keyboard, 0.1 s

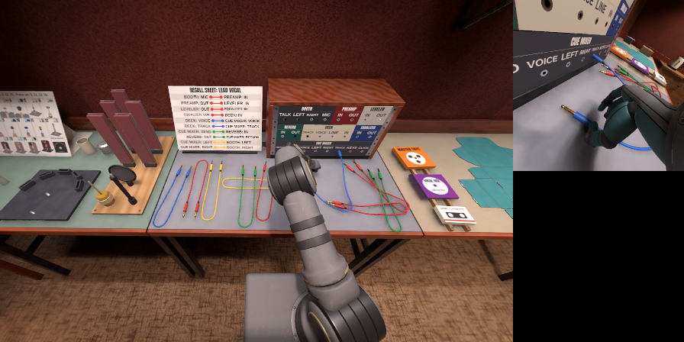R 231 679 595, -3 95 31, 100 0 8, 13, tips 14 21 90, 14 58 91, 5 36 62. Base. Head 0 49. Camera 710, 0 75 66, 100 0 0

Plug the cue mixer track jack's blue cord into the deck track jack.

> f2 w1
